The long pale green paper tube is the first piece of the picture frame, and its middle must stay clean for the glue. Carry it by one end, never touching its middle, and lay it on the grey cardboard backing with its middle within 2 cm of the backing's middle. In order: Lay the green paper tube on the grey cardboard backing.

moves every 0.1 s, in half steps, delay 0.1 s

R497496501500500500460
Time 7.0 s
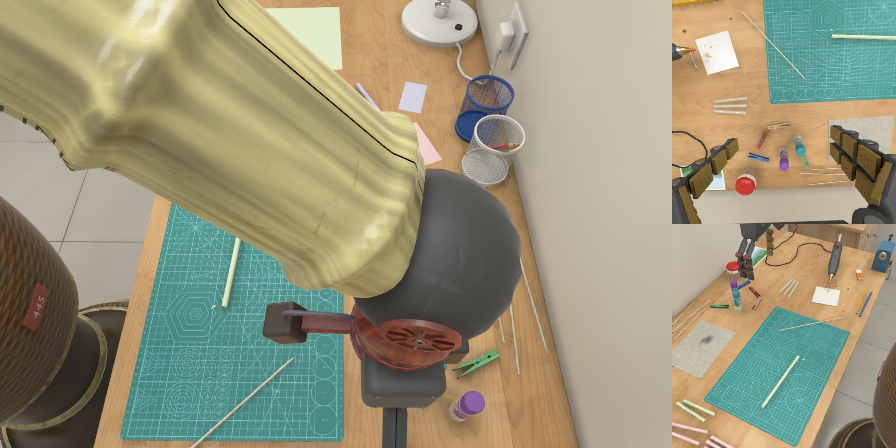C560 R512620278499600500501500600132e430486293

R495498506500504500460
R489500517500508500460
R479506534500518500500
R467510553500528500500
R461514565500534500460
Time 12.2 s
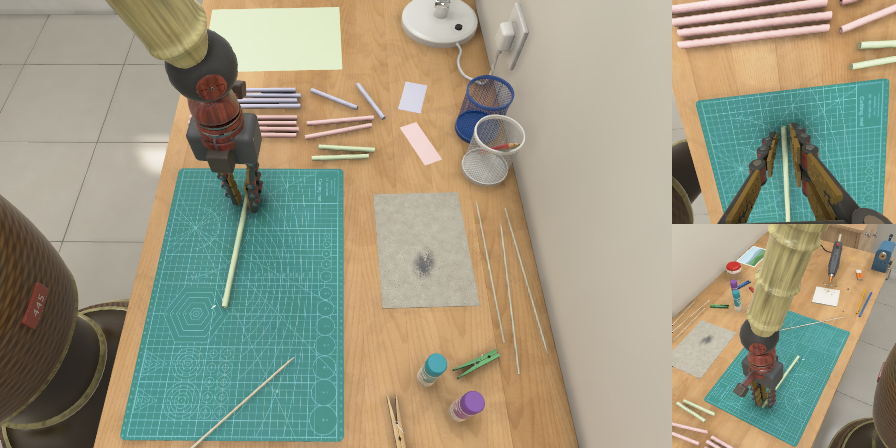C560 R462664361500600500600500492015e426497343

hold
hold
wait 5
R497496496
hold
hold
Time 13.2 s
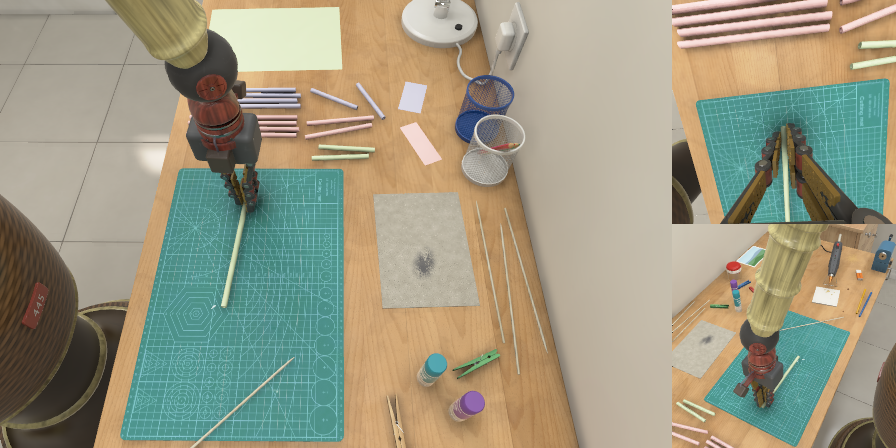C560 R462664361500600500600500492009e426497342

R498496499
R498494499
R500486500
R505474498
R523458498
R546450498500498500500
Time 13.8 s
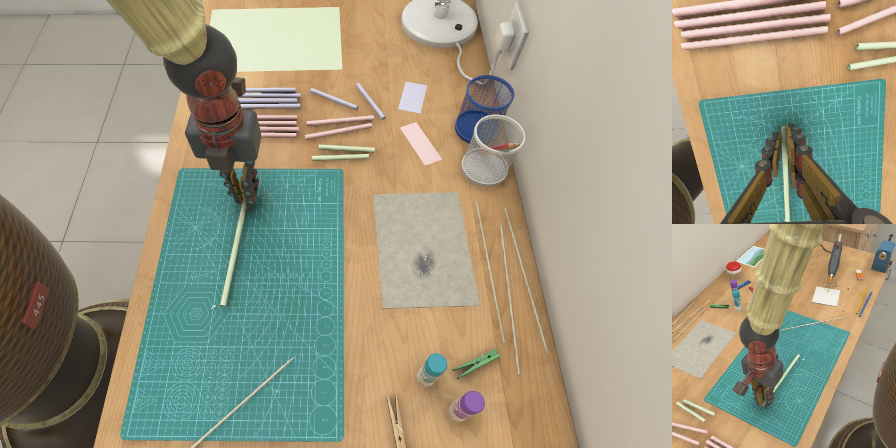C560 R462661361500600500600500492009e425496342

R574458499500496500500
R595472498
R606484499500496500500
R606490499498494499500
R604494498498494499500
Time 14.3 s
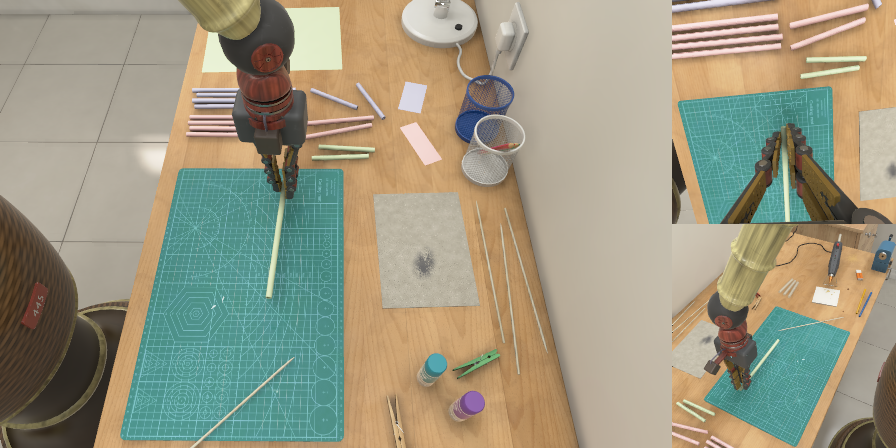C560 R482653361499600501600501495009e429496338

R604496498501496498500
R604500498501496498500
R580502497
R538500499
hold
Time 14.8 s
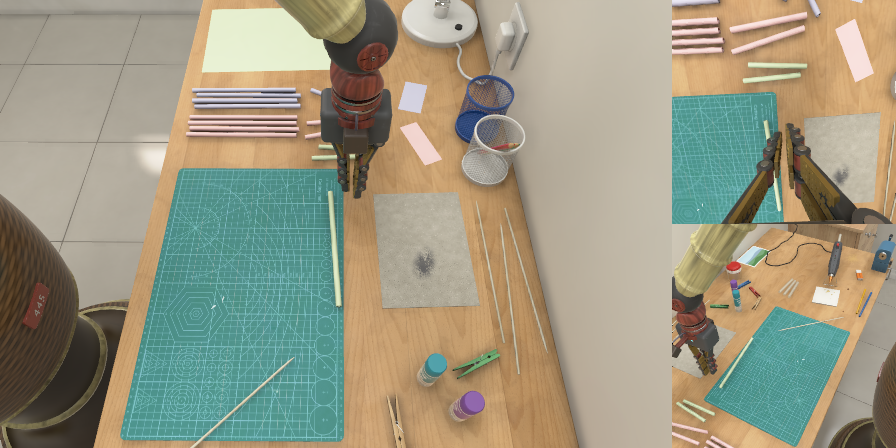C560 R509654361498600500600502499005e441507337

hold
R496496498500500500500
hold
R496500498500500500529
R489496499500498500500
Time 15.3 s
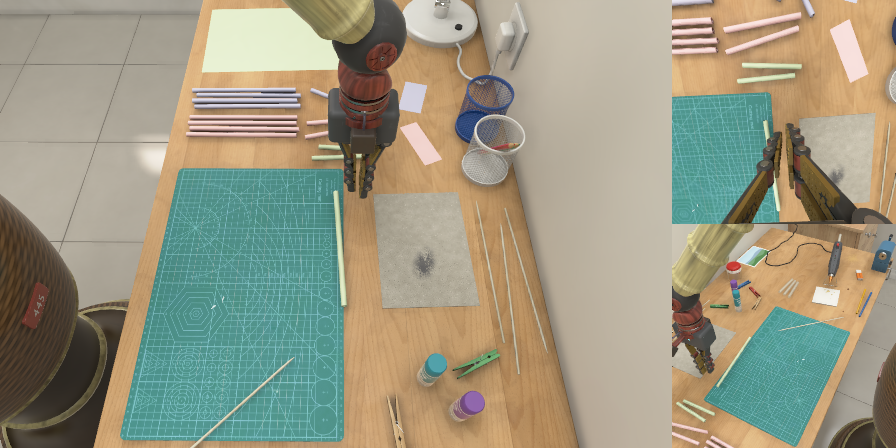C560 R510654361499600500600501499005e442508338

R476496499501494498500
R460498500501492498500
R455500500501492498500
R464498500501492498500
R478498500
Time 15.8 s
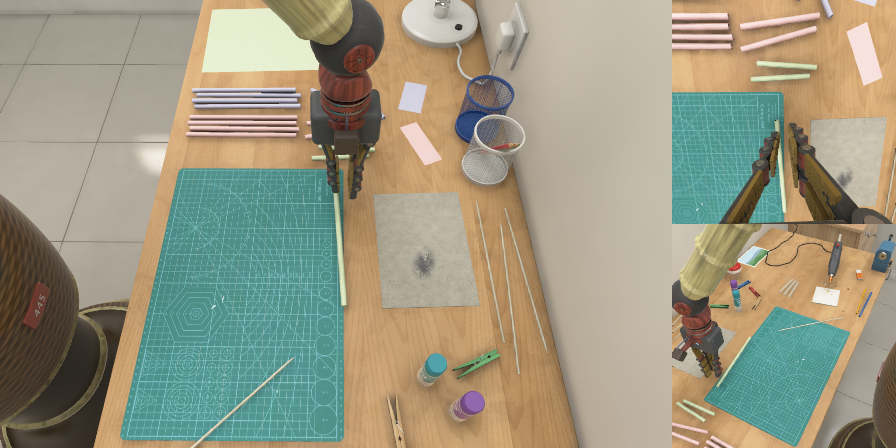C560 R503654361500600500600500504018e438505338

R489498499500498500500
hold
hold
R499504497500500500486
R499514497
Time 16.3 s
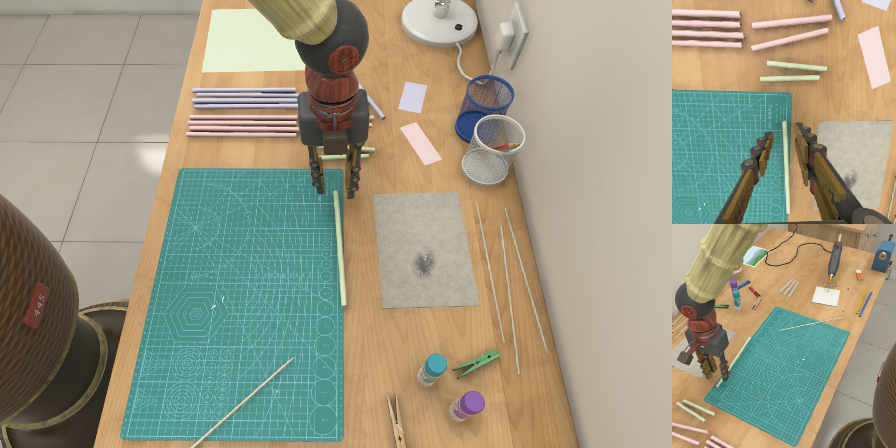C560 R501655362500600500600500506034e437503338

R499528497
R499532497
R499528497
R499518497
R496512498
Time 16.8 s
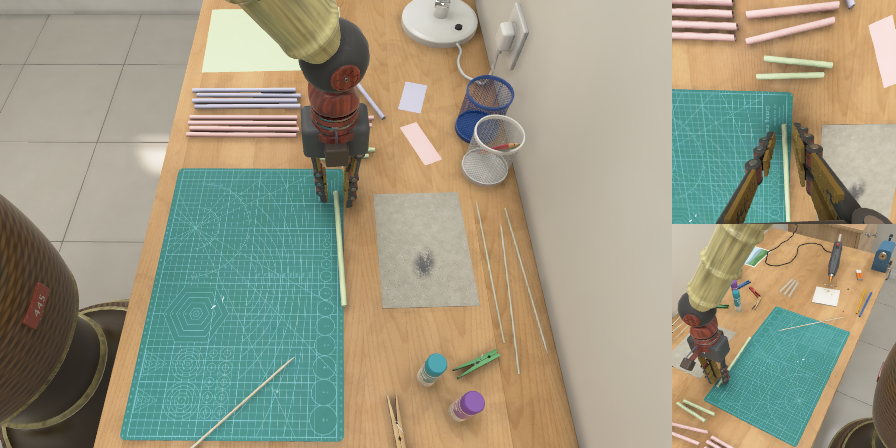C560 R501662361500600500600500506023e440509339

R498508499
R498502499
hold
R496496498500500500488
hold
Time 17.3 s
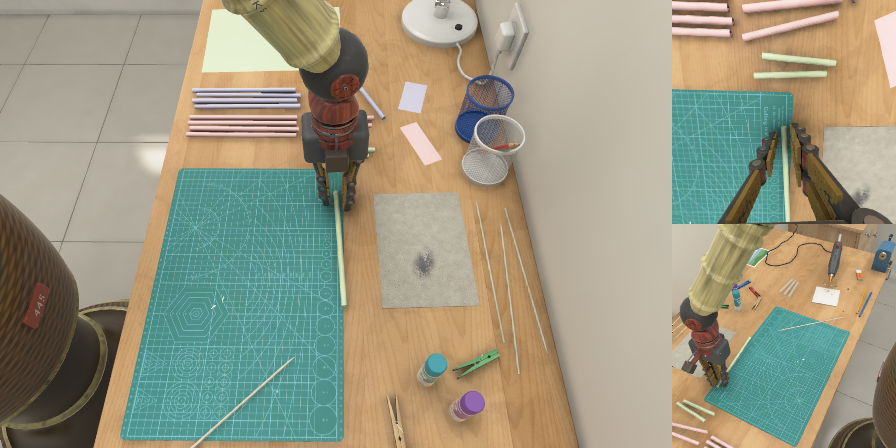C560 R501664361500600500600500506020e441510339

hold
hold
R499496497
hold
hold
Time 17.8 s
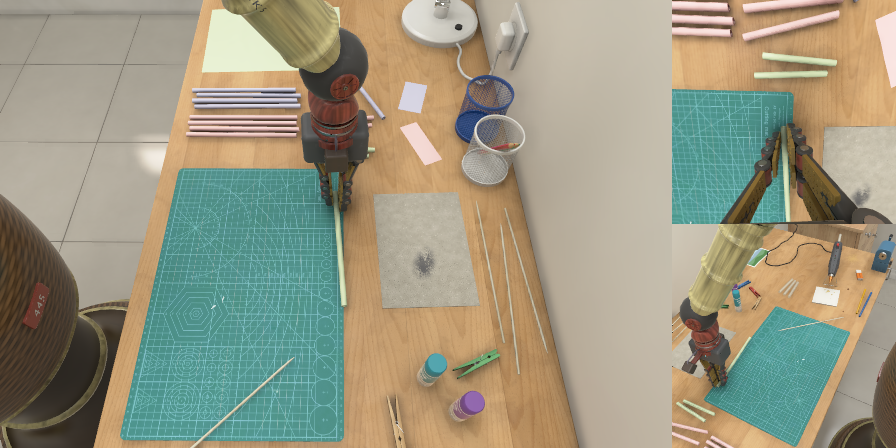C560 R501664361500600500600500506009e441510339

hold
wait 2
R498488499
R501476498
R514458498
R532448498
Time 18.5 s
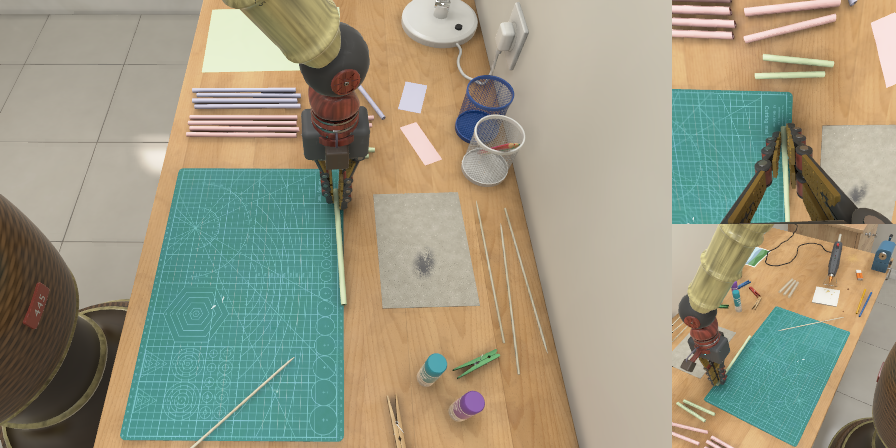C560 R501662361500600500600500506009e440509339

R561454499500502500500
R582472501
R596492501500502500500
R597502499500502500500
R583512499
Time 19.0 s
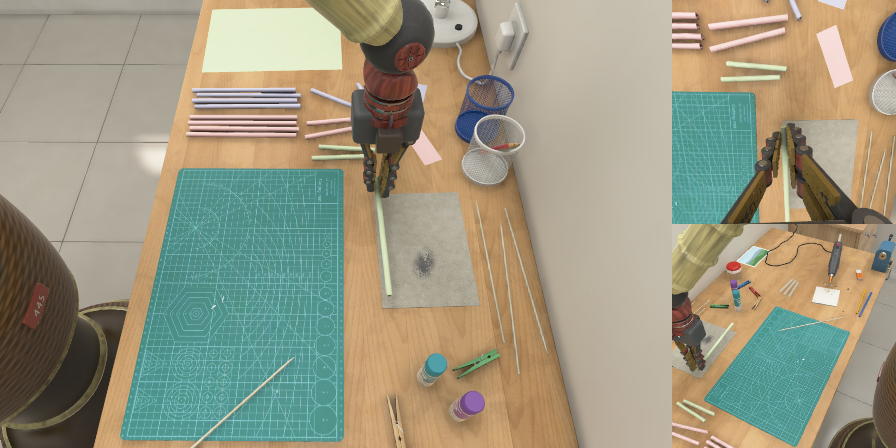C560 R521655362499600500600501505009e445512338

R567514500501502498500
R541516498
R523510498
R508504497
hold
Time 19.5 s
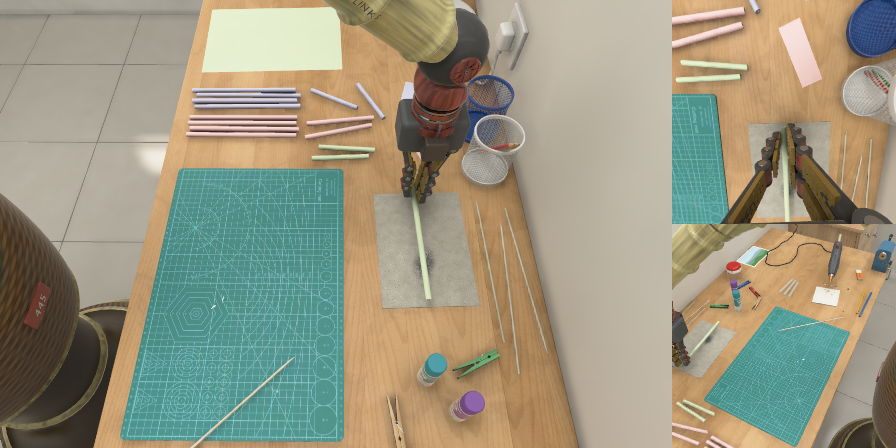C560 R534659362499600500600501504009e453526337

hold
hold
R503504499
R507510499
R505518498
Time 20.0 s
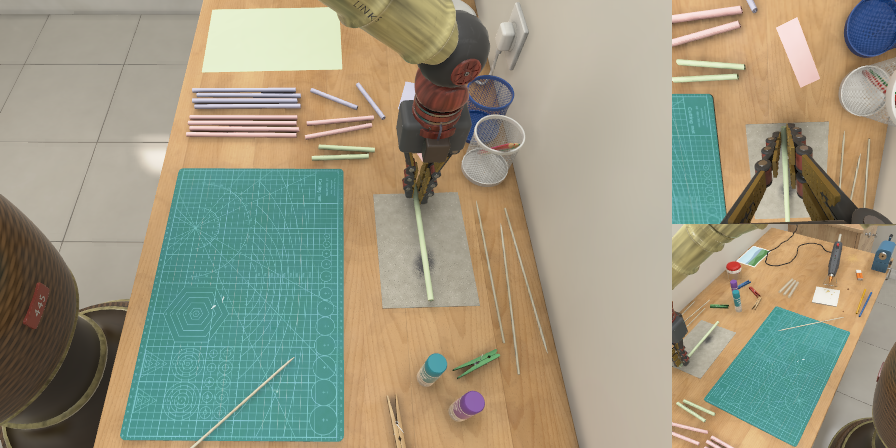C560 R535660362500600500600500504009e453527337

R503518499
R500514500
R498508499
R496502498
hold
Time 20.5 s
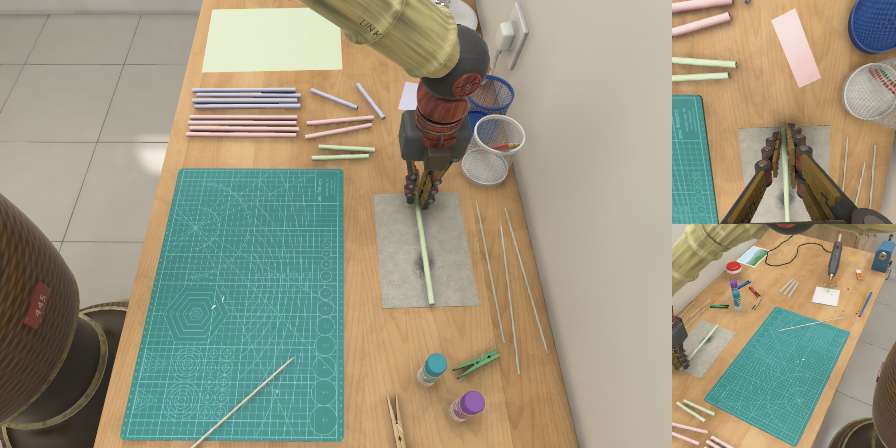C560 R536664362500600500600500504009e454531338

hold
hold
R498498499500500500506
hold
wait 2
R497494496501500498530
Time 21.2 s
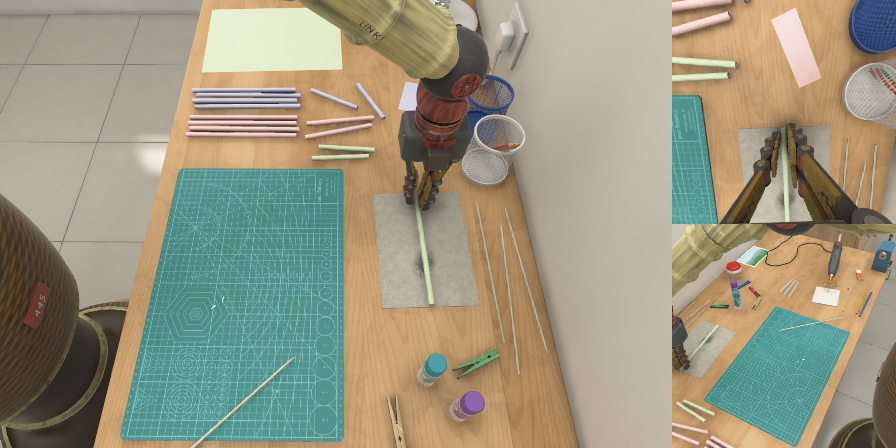C560 R536665362500600500600500504014e454532338

R496484498
R496468500
R493444510
R489426517
R485418530
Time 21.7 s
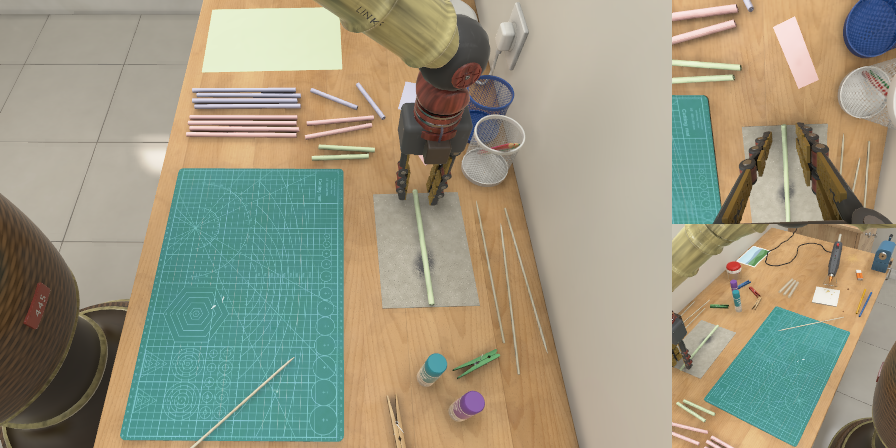C560 R535659363500600500600500504042e453527338

R482426536
R484446532499500502500
R489468521
R494486508
R497492501
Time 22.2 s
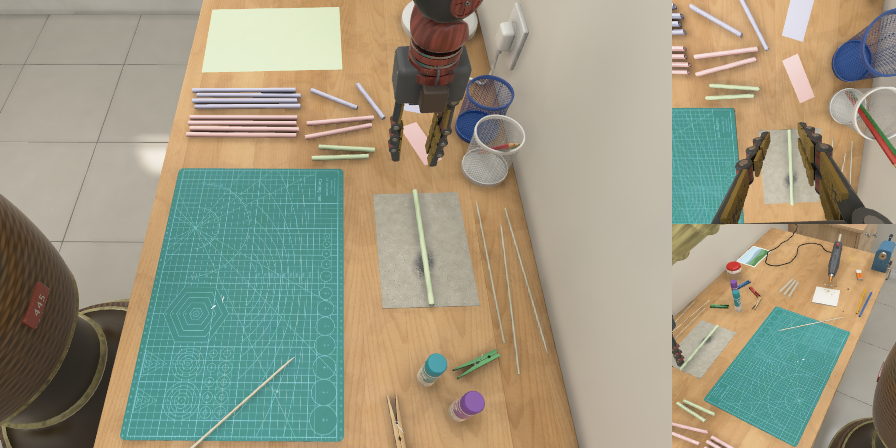C560 R532644371500600500600500504044e448516341

hold
hold
hold
hold
hold
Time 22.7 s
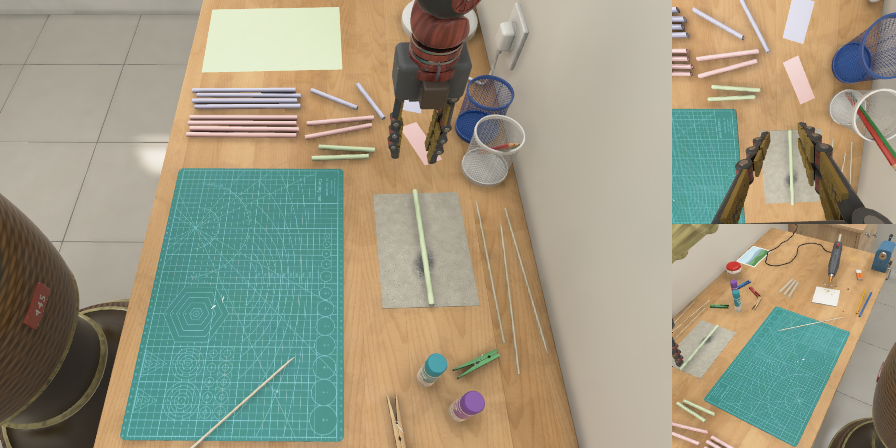C560 R532643371500600500600500504044e448516341

hold
hold
hold
hold
hold
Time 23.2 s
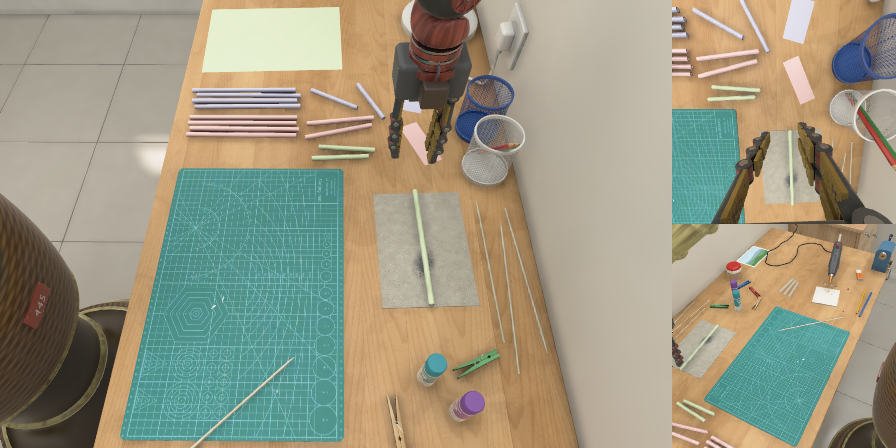C560 R532643371500600500600500504044e448516341

done
